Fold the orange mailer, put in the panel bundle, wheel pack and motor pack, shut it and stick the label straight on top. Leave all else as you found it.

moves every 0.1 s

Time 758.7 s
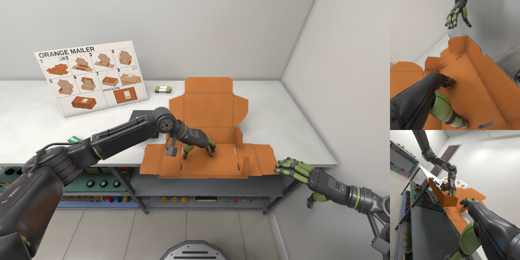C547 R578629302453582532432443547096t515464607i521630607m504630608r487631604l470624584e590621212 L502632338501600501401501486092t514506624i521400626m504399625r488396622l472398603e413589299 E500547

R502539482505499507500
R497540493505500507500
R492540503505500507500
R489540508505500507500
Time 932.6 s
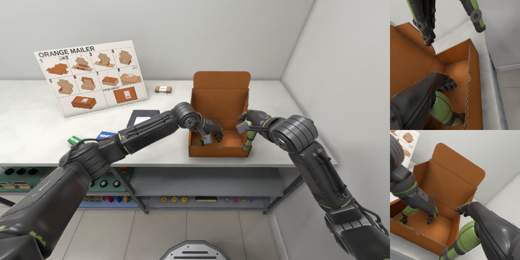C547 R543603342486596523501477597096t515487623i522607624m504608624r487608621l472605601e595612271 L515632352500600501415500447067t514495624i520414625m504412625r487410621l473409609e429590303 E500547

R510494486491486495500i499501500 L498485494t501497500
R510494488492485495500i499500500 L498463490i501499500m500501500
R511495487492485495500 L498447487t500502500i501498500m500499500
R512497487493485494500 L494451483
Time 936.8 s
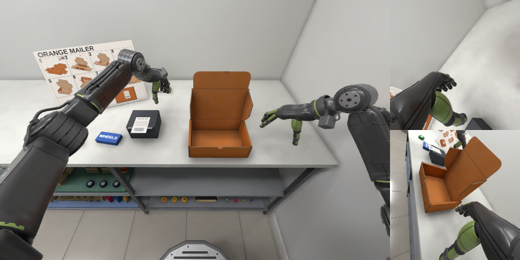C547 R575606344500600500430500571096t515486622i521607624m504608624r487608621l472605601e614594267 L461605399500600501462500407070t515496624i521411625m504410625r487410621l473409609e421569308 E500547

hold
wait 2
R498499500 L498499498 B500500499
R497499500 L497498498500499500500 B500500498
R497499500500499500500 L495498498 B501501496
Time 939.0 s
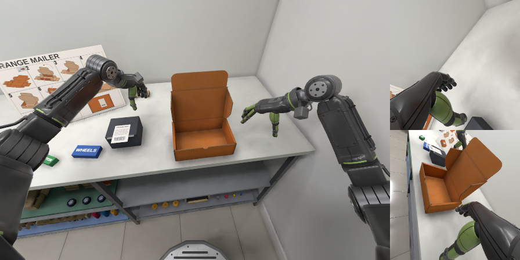C547 R559606352500600500420500559096t515486622i521607624m504608624r487608621l472605601e605595280 L439605388500600500477500403070t515496624i521411625m504410625r487410621l473409609e401573298 E500547

R484499505500496500500 L479499488500496500500 B503503480
R485499505501496500500 L480499487500496500500 B502503479
R484499504501496500500 L479499486500495499500 B503503479
R483498504500496500500 L479498485500495500500 B503503478
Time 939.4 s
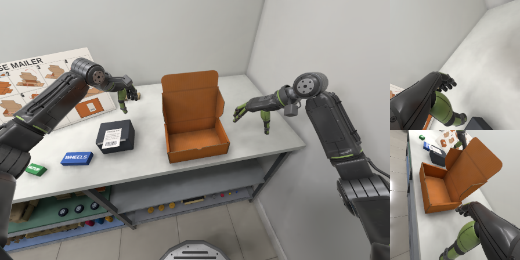C547 R553606354500600500416500554096t515486622i521607624m504608624r487608621l472605601e600595285 L430605383500600501483501401070t515496624i521411625m504410625r487410621l473409609e394573292 E500547

R483499504500495500500 L478499485500496500500 B503503478
R482500504500495500500 L478499485500496500500 B503503477
R482498504500496500500 L479499484500495500500 B503503477
R482499503500495500500 L479499483499495500500 B503503476
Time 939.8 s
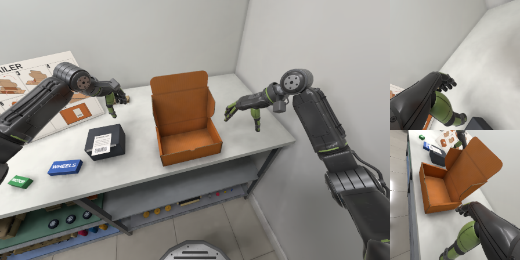C547 R544606357500600500412501547096t515486622i521607624m504608624r487608621l472605601e595594290 L419605375500600501491501400070t515496624i521411625m504410625r487410621l473409609e387573283 E500547

R482499503501495500500 L479499482500495500500 B503503476
R482499502501495500500 L479499481500496500500 B503503476
R481499502500495501500 L479498481500496500500 B503504476
R481499502500495501500 L479499481500495500500 B503504476
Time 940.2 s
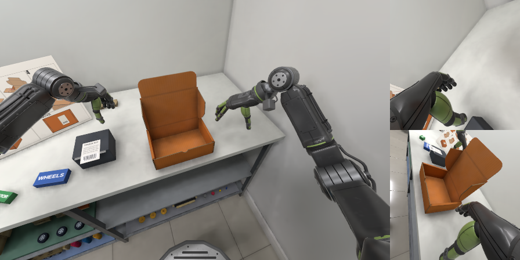C547 R536606358500600500409500541096t515486622i521607624m504608624r487608621l472605601e590594293 L411605368500600501497501400070t515496624i521411625m504410625r487410621l473409609e380572276 E500547

R480499502500495500500 L479499481500495500500 B503504475
R481499502500495500500 L479499480499495500500 B503503475
R482499501500495500500 L481498479500495500500 B504503475
R482499500500495500500 L482499479500495500500 B504503476
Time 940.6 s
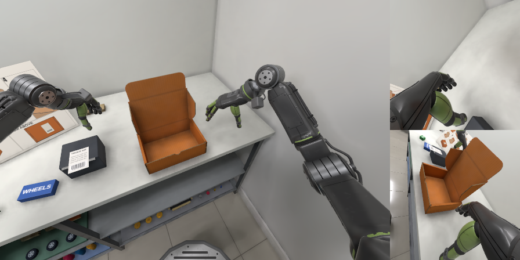C547 R527606359500600500406500533096t515486622i521607624m504608624r487608621l472605601e584593298 L401605359500600501506501400070t515496624i521411625m504410625r487410621l473409609e374570264 E500547

R482498500501496500500 L481498479500495500500 B503504476
R481499500501496500500 L481499479500495500500 B503504476
R481499499500495500500 L482499477500495500500 B503503475
R482499499500495501500 L484499478500495500500 B503503476
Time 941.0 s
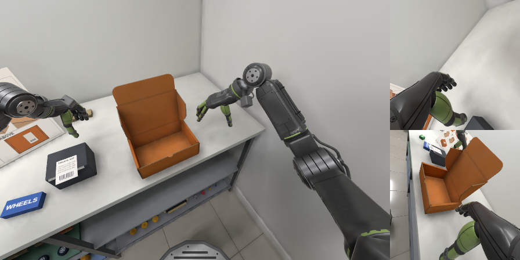C547 R518606360501600500403501526096t515486622i521607624m504608624r487608621l472605601e578592301 L393605349500600501514501401070t515496624i521411625m504410625r487410621l473409609e370566254 E500547

R483499499500495501500 L485498479500495500500 B503503476
R483499499500495500500 L485498479500496500500 B503503477
R482499498500496500500 L484499478499496500500 B503503477
R483499497501496500500 L485499478499496500500 B503504478
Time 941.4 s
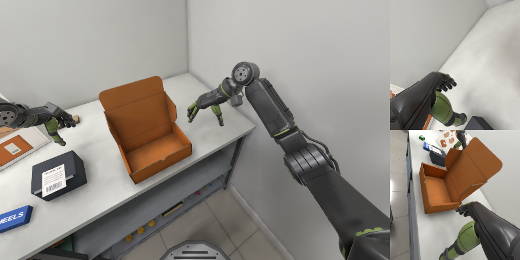C547 R510606359500600500402500519096t515486622i521607624m504608624r487608621l472605601e572591303 L385605340500600500521500402070t515496624i521411625m504410625r487410621l473409609e367559243 E500547

R484499497501496500500 L487498479500496500500 B503504478
R484498498500495500500 L487499479500495500500 B503503479
R485498498500496501500 L488499479500496500500 B503503480
R485499497500496501500 L489498480500496500500 B503503480
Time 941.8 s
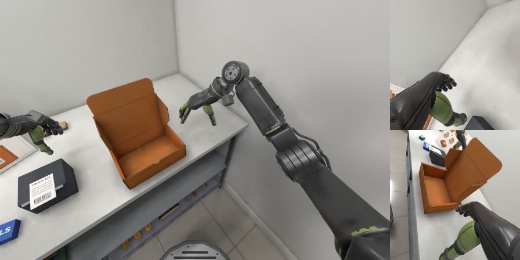C547 R504606359500600500401500514096t515486622i521607624m504608624r487608621l472605601e568589305 L380605333500600500526500404070t515496624i521411625m504410625r487410621l473409609e367551235 E500547

R486499496500496500500 L490498481500496500500 B502502480
R486499496500496500500 L490499481500496500500 B502502481
R487499496500497500500 L491499481500497500500 B502503482
R487499497500497500500 L491498482500497500500e503489485 B502503483
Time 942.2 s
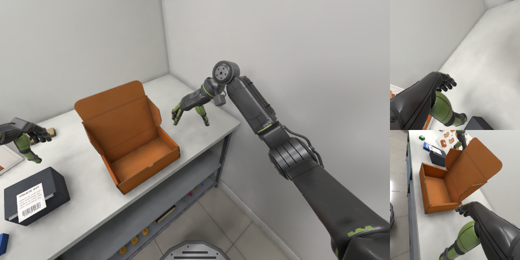C547 R497606358500600500400500508096t515486622i521607624m504608624r487608621l472605601e563588306 L375605325500600500532501405070t515496624i521411625m504410625r487410621l473409609e367543228 E500547

R488499497501497500500 L492499483500497500500e503491486 B502502484
R489499496501497500500 L493499484500497500500 B502502485
R491498496500497501500 L494498485500497500500 B502502486
R492499497500497501500 L494499485500497500500 B502502487
